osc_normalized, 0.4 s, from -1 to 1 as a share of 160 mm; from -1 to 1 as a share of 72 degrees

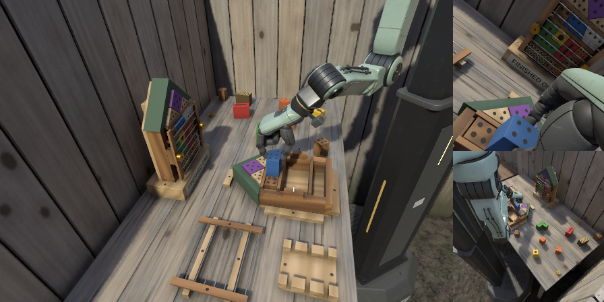R 26 468 142, 1 0 -100, 65 76 0, 19, tips 21 29 149, 21 81 150, 8 54 76, -13 51 67. Base. Camera -517 806 637, 76 -26 -59, -39 -92 -10

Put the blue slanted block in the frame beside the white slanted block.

[0.004, 0.001, -0.017, 0.000, 0.000, 0.000, 0.94, 0.000, 0.000, 0.000, 0.000, 0.000, 0.000, 0.000, 0.000, 0.000, 0.000, 0.000, 0.000, 0.000, 0.000, 0.000]
